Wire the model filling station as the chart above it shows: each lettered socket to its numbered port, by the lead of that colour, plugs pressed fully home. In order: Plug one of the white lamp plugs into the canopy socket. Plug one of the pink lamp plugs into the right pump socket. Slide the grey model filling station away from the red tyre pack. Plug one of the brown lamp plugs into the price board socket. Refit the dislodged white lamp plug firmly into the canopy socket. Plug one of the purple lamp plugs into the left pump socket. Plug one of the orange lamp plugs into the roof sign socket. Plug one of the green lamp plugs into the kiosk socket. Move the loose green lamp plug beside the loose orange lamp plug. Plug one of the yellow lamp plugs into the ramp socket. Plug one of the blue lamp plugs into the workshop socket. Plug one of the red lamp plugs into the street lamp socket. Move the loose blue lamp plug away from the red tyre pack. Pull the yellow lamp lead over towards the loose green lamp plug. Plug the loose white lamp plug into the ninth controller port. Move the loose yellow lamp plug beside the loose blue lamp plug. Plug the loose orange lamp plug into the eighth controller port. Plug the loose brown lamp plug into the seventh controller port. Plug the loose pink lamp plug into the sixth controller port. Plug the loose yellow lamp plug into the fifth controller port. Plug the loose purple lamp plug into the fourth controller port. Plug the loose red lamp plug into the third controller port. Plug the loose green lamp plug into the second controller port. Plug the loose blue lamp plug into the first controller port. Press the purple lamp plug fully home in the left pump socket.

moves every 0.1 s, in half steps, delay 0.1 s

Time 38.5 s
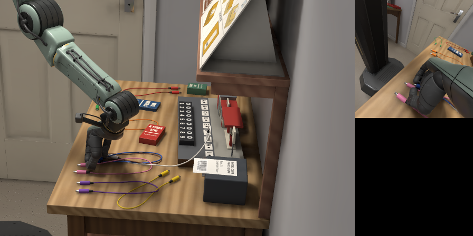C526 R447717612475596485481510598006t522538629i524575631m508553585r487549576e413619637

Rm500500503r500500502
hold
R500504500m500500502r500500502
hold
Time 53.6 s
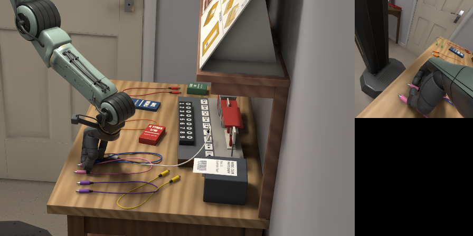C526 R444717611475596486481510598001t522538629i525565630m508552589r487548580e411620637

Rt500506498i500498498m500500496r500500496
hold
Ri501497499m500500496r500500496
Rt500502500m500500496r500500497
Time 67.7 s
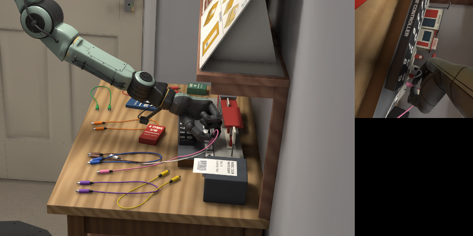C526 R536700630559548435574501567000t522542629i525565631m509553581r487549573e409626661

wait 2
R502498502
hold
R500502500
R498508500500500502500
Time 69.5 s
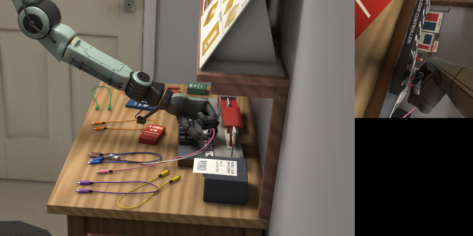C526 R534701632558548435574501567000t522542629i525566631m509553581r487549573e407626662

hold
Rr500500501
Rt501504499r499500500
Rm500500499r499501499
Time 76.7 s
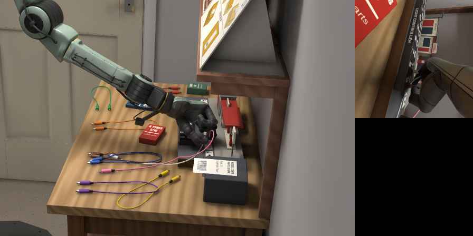C526 R534705633561558446567498574000t520543629i524566632m508554576r486551568e409625658

R496506500
R500500500500500500500t504513493i503487489m500499503r500499502
Rt503497497i500505496m500499507r501498507
R498500500t502487499i498517498m500499512r501497509
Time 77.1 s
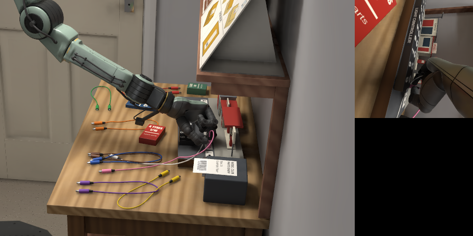C526 R534705633561559446567498574000t521543629i525566632m508554576r486551568e409625658

R494496506t501484501i497519499m500500511r500499507
R492486510i497515501m500500509r500499505
R488480512i498505500m499500506r500500503
R486478512i499500500
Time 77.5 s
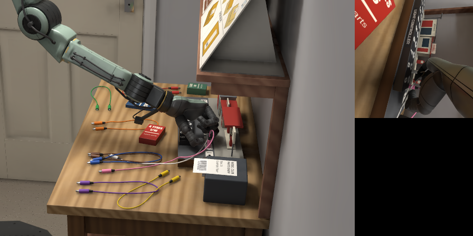C526 R533704633561559446567498574020t523529629i523585630m508553590r487549578e406626659

R482472516
R476468518500498500500m500500498
R456472513500492510500
R438474503502486520500m501500498
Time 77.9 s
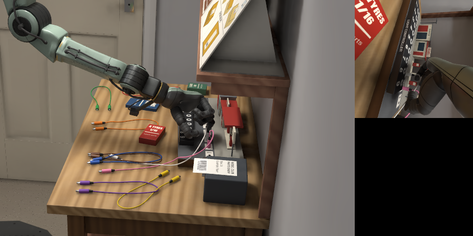C526 R527698637561560447566500575022t523528629i522586631m507552592r487548580e395630662

R428480495504480526500m500500498
R426480493507478530500i501495497
R426482489509478532500i501494497m500500499
R426490487511478536500i501493496
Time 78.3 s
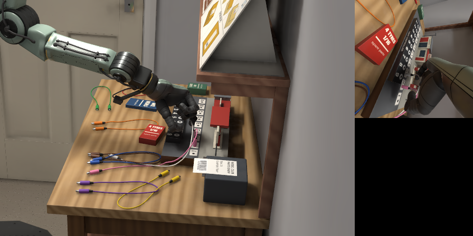C526 R514696637554571455555510583024t523527629i522589633m508553590r487548580e389631662

R426494485513476540500
R428506481513476544500i500500501
R426512479515476548500i499502502
R422514479515476552500
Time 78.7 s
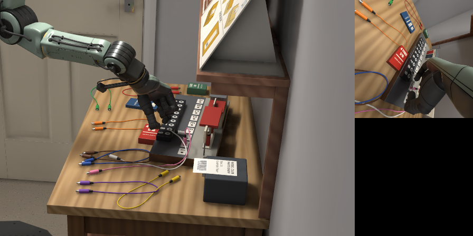C526 R495695633536589471533517593021t523528629i523583630m508553590r487548580e393630657

R416516478517476556500i500501500
R408520476523476560500
R416524476523480556500
R432524481519484548500
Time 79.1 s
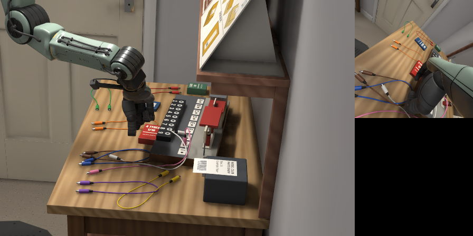C526 R476699629505599486511514598022t523528629i523584630m508553590r487548580e402627650

R442524485517488540500
R450522491515492530500
R460520495510494522500
R476514496
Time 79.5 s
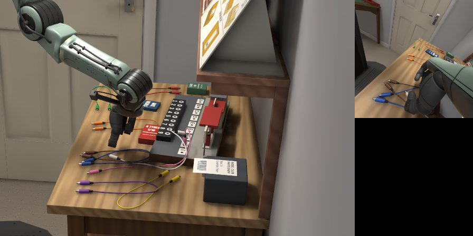C526 R461704626477597498499502600022t523528629i523584630m508553590r487548580e412621641

R490508498
hold
hold
hold
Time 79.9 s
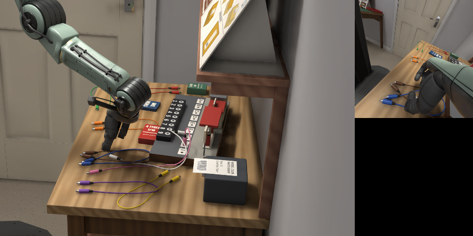C526 R458706626473596499498500600022t523528629i523584630m508553590r487548580e414619640

R508490510500500494500
R514480520500502486500
R521482530500504474500
R527486538501506464500
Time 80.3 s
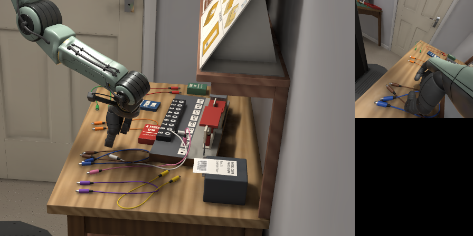C526 R461704628480598499499501600022t523528629i523584630m508553590r487548580e410622642

R533492547501508454500
R539498555499510444500
R543506561497510440500
R547510563497510438500
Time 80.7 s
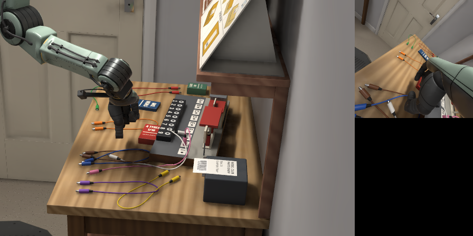C526 R470702639517599499505500600022t523528629i523584630m508553590r487548580e395629653

R551516561495512438500
R553520559493512438500
R553522551493510444500
R551522541495508452500
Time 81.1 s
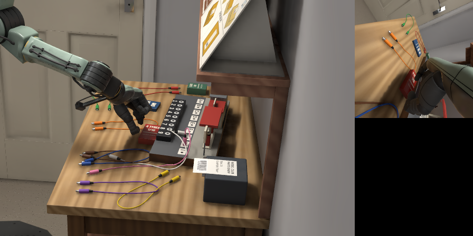C526 R483705652557582492514501599022t523528629i523584630m508553590r487548580e379633664

R543520529495506466500
R532514517498502480500
R528508507500500490500
R526504500
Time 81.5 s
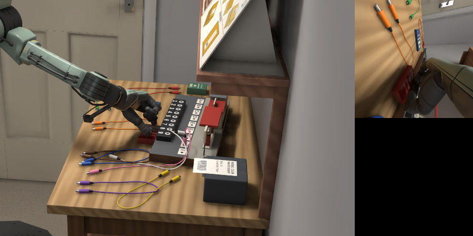C526 R494708658573568487517500599022t523528629i523584630m508553590r487548580e378633666

R520500496
R514500496
R508502498500498500500
R510500496t499500500
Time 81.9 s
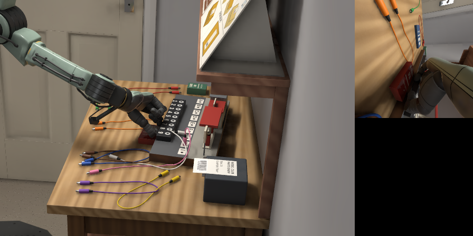C526 R497709657573567488517500599021t523528629i523584630m508553590r487548580e381632664

R516500494500496500500
R522500490500494500500t498500500
R528500487498494500500i499501501
R534500485498494498500t496500501
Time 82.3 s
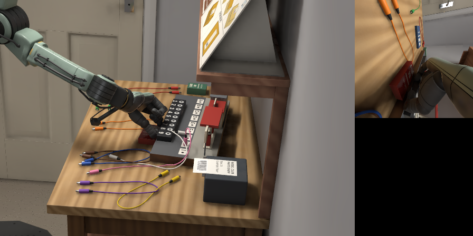C526 R498709656573568490513500599020t525529627i523584629m508553590r487548580e384632663

R536498485500492498500t496499502
R540498483500492500500t495499502
R540500485500492500500
R540498485500492500500t494498502i499502502
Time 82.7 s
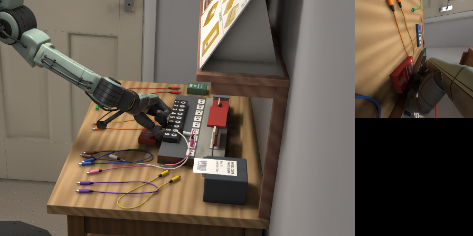C526 R502709654574567494508500600019t525529628i523583629m508553590r487548580e391631659

R538498487500492500500
R538498487498492500500t494497502i499503502
R536498489498492500500t493497502
R534496489500494500500
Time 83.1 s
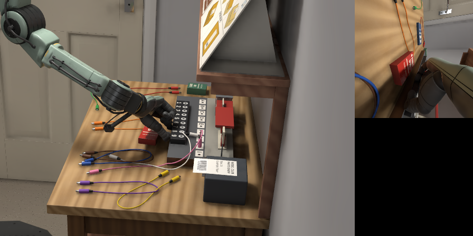C526 R506709653574567498503500600020t524529628i523584630m508553590r487548580e396629657

R530498491500494500500t493497502
R528498493
R522498496i499502501
hold
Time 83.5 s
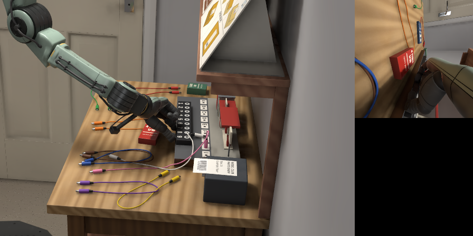C526 R509709652574567500501500600022t522528629i522585631m508553590r487548580e402627654

hold
hold
hold
hold
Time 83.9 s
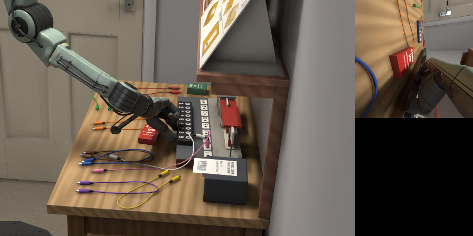C526 R510709652574567500501500600022t521527630i522586631m508553590r487548580e402627654

Rt495498500i499500500
R506496498
R490496500t496499500
R474496500500500502500i500500499
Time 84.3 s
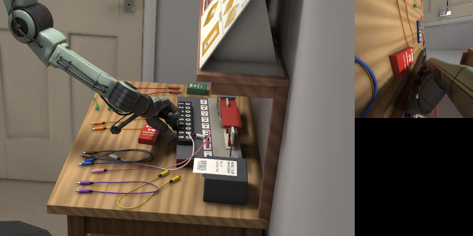C526 R509709652574567500501500600023t520527629i522586631m508553590r487548580e402627654

R460492497500498510500t501501500i500499499
R450484489498496520500t504501499
R442478479497496532500t504501499
R431478471497494546500
